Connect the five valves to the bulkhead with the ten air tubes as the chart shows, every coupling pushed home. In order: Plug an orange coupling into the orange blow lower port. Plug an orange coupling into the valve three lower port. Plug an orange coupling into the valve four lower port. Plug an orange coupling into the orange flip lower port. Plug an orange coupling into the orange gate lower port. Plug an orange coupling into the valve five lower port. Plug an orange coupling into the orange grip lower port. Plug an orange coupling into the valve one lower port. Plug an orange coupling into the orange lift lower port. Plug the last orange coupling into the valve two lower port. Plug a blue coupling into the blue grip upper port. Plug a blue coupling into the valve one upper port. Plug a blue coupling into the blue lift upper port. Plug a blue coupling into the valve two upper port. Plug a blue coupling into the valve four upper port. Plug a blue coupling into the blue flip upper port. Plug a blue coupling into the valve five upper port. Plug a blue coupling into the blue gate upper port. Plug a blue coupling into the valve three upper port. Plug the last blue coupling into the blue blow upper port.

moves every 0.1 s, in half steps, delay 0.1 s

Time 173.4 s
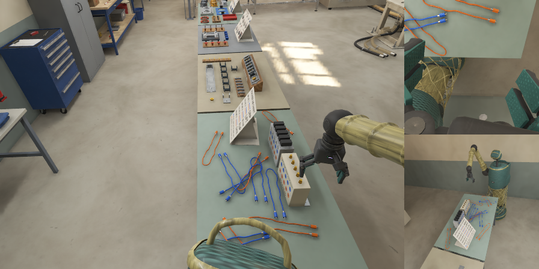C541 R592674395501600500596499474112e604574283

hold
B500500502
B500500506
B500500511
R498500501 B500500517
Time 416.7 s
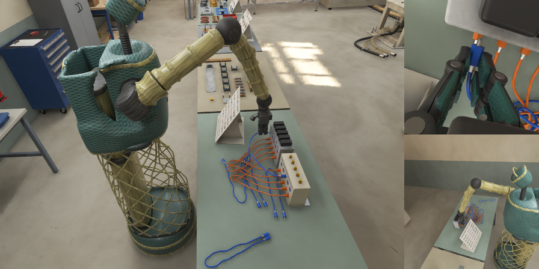C541 R580754554507600499502499400013e522591532

hold
R500500500
R504500500
R508500498
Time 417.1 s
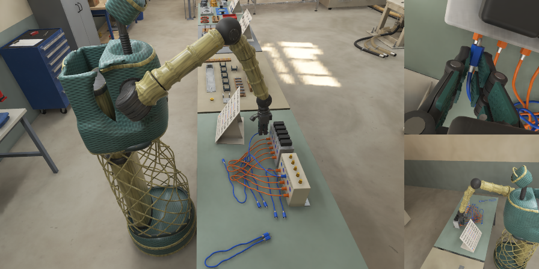C541 R580754554507600499502499400013e522591532

R510500498
R510500500
R510500500e507506488
R512500501e507504486
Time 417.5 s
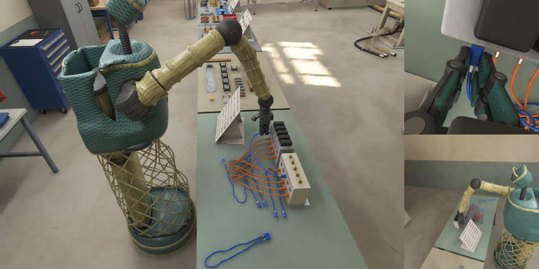C541 R582754554507600499502499400013e523592530

R512500501e506506494
R512500501e504506498
R514500501e504506498
R514500501e502504498
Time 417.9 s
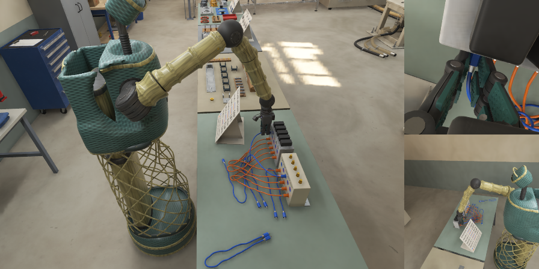C541 R584754554506600499502499400013e524593529

Re502504500
hold
hold
hold
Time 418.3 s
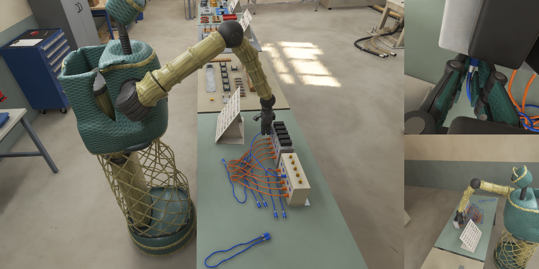C541 R584754554506600499502499400013e524594529

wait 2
R510500500
R514500501
R514500501
hold
R512500501
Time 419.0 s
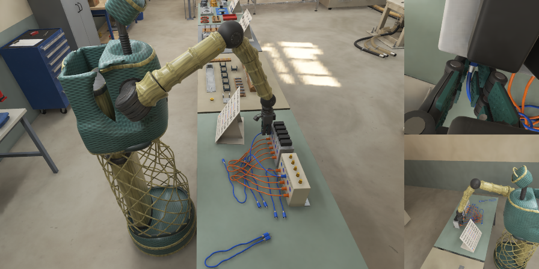C541 R585754554506600499502499400013e524594529

hold
hold
R504500500
R498500500
R496498500
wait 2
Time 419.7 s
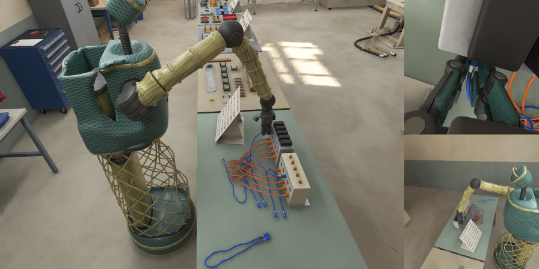C541 R585754554507600500502499400013e524593529

R498498500
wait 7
R498500500500500500515
hold
hold
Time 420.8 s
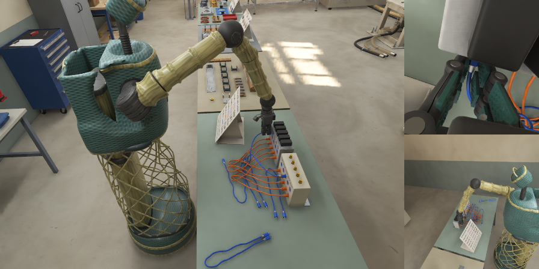C541 R584754554507600500502499400021e524593529

hold
R500498500
R498490502
R492480500
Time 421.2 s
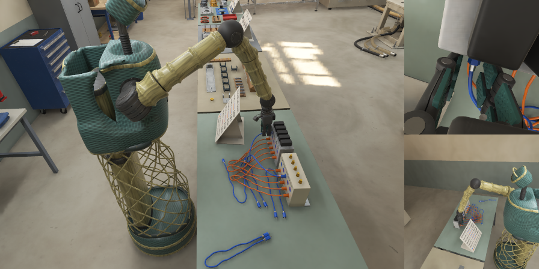C541 R584753554507600500502499400028e523593529

R486460493
R483442483
R482428467500502502500
R477422449500506502500
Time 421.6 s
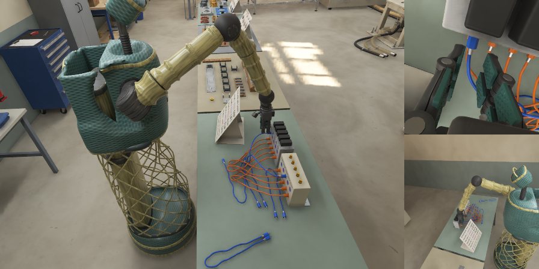C541 R581742550507600499501499400028e518582526

R476432425500516500500
R475450407500526500500
R473468393500538502500
R472482384500546502500
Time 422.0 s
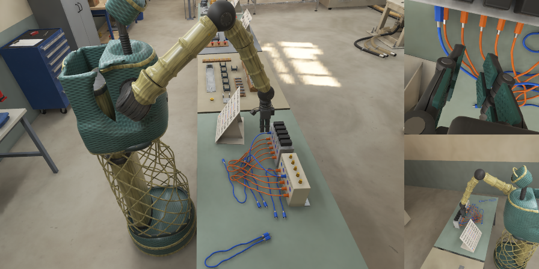C541 R575730531507600498483500401028e513569516

R472492378500550502500
R470494378500552502500
R470494378498552500500
R470494378498552500500
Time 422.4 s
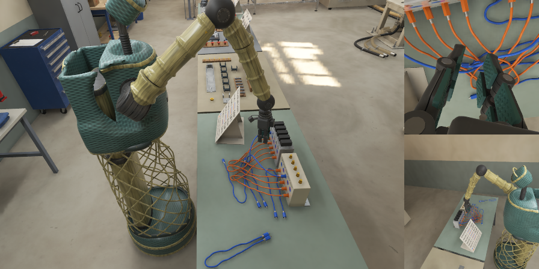C541 R569728504506600496447500415028e511564505

R470494380498552502500
R470494378498550502500
R472494378500548500500
R472494380500546500500
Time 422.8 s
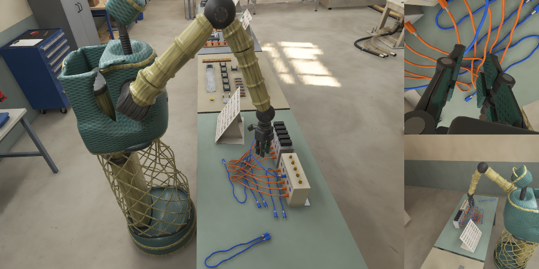C541 R563727477504600495419500441028e510562493

R472496380498542500500
R472496382498538502500
R475496397498532502500
R480496413498526500500
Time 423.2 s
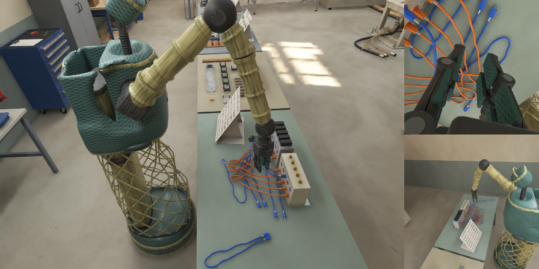C541 R557726452502600494406500467028e510561479

R485498439498518500500
R492498466498512502500
R497498486
hold
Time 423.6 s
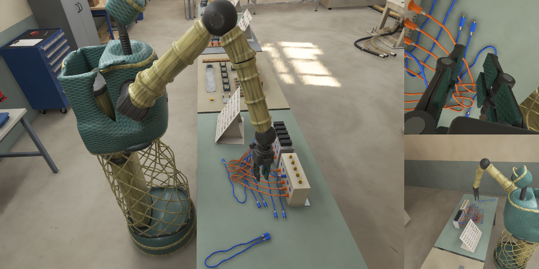C541 R555726443501600493403499477028e510561475

hold
hold
R500504500500500498496
R506520498
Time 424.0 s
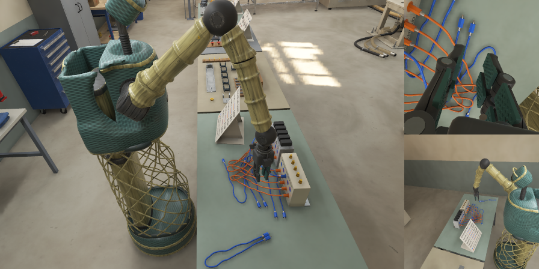C541 R555726443501600493403500477028e510561475

R510542495
R518568491500502502500
R525586487
R525596485500502500500
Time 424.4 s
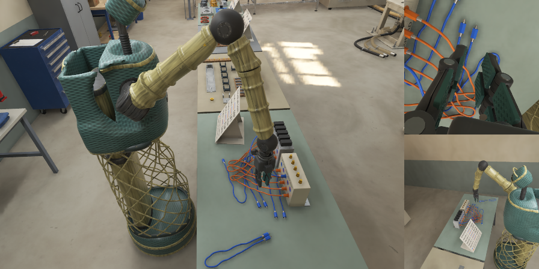C541 R559740441500600493403499478024e519572471

R525596485500502498500
R523594485
R523592487500502498500
R516588493
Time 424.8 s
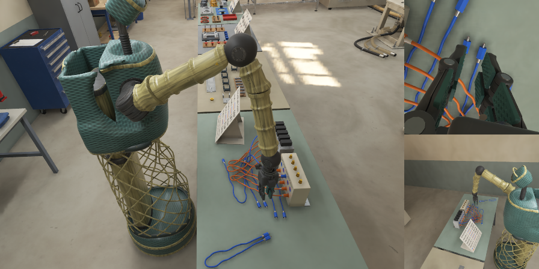C541 R565761438500600494402499479024e530591465

R510580495
R504562498498500498500
R500546504
R498524510
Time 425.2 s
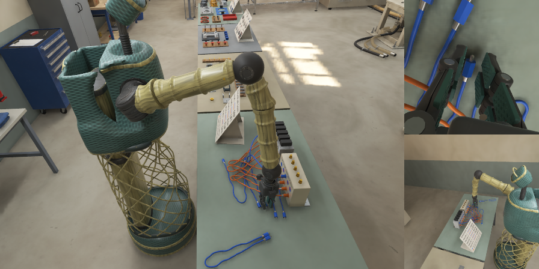C541 R566775437501600493402499479024e535604464

R495510514
R497502518
R495500520
R495502520
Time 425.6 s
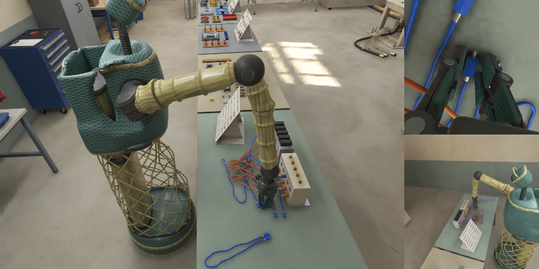C541 R565777441501600493402500479024e536605465

R495502520
R497502518
R497502514
hold
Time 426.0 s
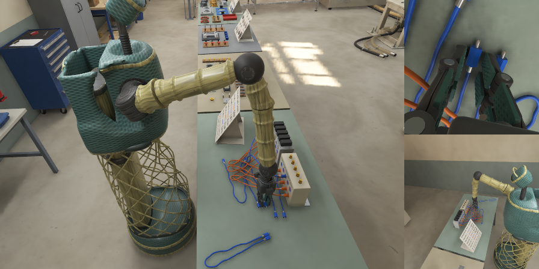C541 R565777444501600493402500479024e536604467

hold
hold
R498502506
R498500508
hold
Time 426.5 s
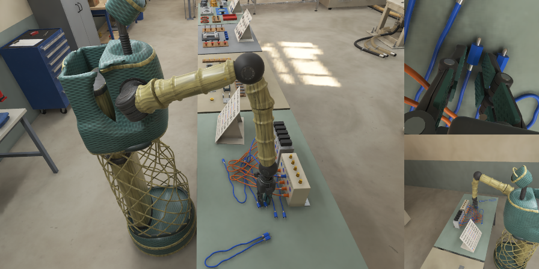C541 R564777444501600493402500479024e536604468

hold
hold
R500500502500500500476
hold
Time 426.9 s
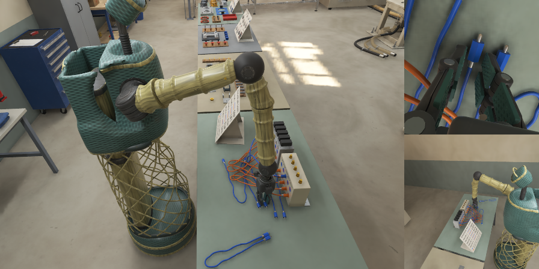C541 R564777445501600493402500479024e536604468

hold
R500500500
hold
hold
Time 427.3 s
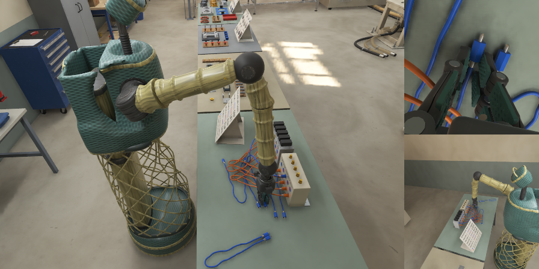C541 R564777445501600493402500479015e536604468

R500492500
R498480500
R492456498500498500500
R482432495500494500500
R474404493500490500500
